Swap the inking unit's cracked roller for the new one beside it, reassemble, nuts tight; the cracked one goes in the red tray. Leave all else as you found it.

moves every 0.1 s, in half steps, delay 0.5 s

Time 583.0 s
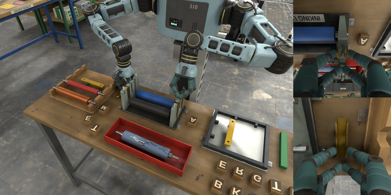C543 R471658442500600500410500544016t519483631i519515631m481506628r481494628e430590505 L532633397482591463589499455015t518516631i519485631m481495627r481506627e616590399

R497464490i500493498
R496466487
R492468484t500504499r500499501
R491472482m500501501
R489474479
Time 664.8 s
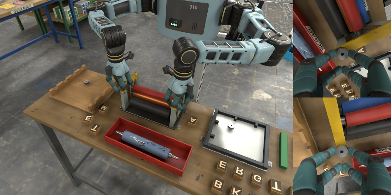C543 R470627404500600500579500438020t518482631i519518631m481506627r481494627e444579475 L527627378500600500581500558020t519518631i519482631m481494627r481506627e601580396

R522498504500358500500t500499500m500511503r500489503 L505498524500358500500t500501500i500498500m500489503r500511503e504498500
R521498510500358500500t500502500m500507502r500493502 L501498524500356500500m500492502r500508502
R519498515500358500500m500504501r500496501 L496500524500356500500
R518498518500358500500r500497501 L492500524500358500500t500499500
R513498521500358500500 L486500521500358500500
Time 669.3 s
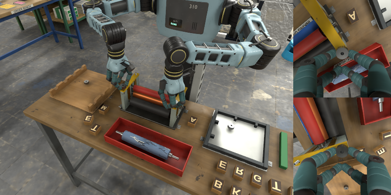C543 R470628411500600500424500435019t518482631i519518631m481505627r481494627e439578481 L520628380500600500541500409019t518518630i519482631m481494627r481506627e594583397

R522498491500642500500 L519498515500642500500
R518498487500642500500 L523498511500642500500
R516498483500642500500 L523498506500642500500
R511498481500642500500 L525498501500642500500
R508498480498642501500 L525498496500642500500
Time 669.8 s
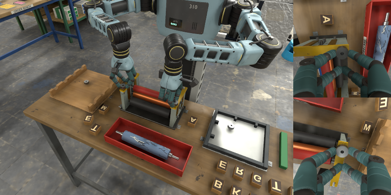C543 R475628412500600500406500534019t518483631i519518631m481505627r481494627e440578480 L520628385500600500441500419019t518518630i519482631m481494627r481506627e595582397

R501498479498642501500 L523498493500642500500
R496498479498642501500 L521498487500642500500
R493498481500642500500e512496485 L517498485501642502500
R489498483500642500500e510494488 L512498480501642502500
R485498488500642500500i500474488 L509498478501642502500
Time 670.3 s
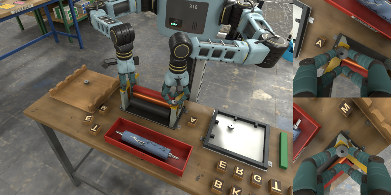C543 R478628408500600501482499598019t518483631i519518631m481505627r481494627e443579476 L525628387500600500401500511019t518517630i519482631m481494627r481506627e600582396

R482498491498642501500 L504498478498642501500
R479498495498642501500 L498498479498642501500
R479498499500642500500 L494498479498642501500
R479498504500642500500 L488498481500642500500
R481498507500636500500 L485498483500634500500t500486495i500526488
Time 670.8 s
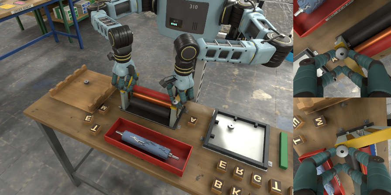C543 R476628404500600500576500565019t518483631i519518631m481505627r481494627e445578474 L529628384500600501460500592019t518517630i519482631m481494627r481506627e604581396

R488498508500596500500 L488498490500596500500
R494498505500552500500 L492498497
hold
hold
hold
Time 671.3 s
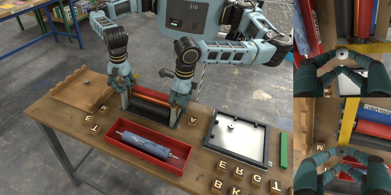C543 R472628403500600500594500467019t518482631i519517631m481505627r481494627e444579474 L529628379500600500559500581019t518518630i519482631m481494627r481506627e603580396

R503498501500496500500t500513496i499481492m500491496r500509496 L500498504501496502500t500488496i500519492m500509496r500491496
R504498500500486500500t500504499i500493498m500497499r500503499 L500498504501486502500t500496499i500507498m500503499r500497499
R510498497498446501500t500499500i500501500m500501500r500499500 L504498509500446500500t500501500i500499500m500499500r500501500
R516498496497404499500t500497500i500503500m500503500r500497500 L510498515500404500500t500503500i500497500m500497500r500503500
R521498496499372498500t500496500i500505500m500505500r500495500 L511498521500372500500t500504500i500495500m500495500r500505500
R522498500500362500500t500494499i500507500m500512502r500489502 L509500522500360500500t501506500i500494500m500488502r500512502e512502501
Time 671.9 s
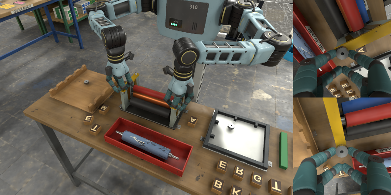C543 R470628404500600500579500438019t518482631i519517631m481505627r481494627e444579475 L527628378500600500582500558019t518518630i519482631m481494627r481506627e601580396

R522500504500358500500t500496499i500505500m500513503r500488503 L505500524500358500500t501503500i500496500m500487503r500513503e504498500
R522500509500358500500t500499500i500502500m500512503r500489503 L501500524500358500500i500498500m500489503r500511503
R521500514500358500500t500501500m500508502r500493502 L496498524500358500500t500499500m500493502r500507502
R518498518500358500500r500495501 L491498522500356500500m500496501r500504501
R513498521500358500500t500501500 L488498520500356500500m500497501
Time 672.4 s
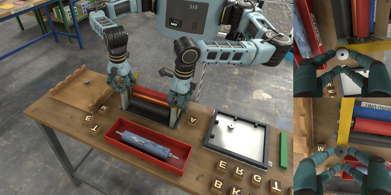C543 R472628403500600500598500479026t518478632i519520631m481508627r481491628e445579474 L528627380500600500548500588026t518521631i519479631m481491627r481509627e603580396

R509498522500358500500 L484498517500358500500
R504500525500358500500m500501500 L479498513500358500500
R499500525500358500500 L478498509500358500500r500501500
R495500525500358500500 L478500505500358500500
R491498522500358500500 L479500499500358500500
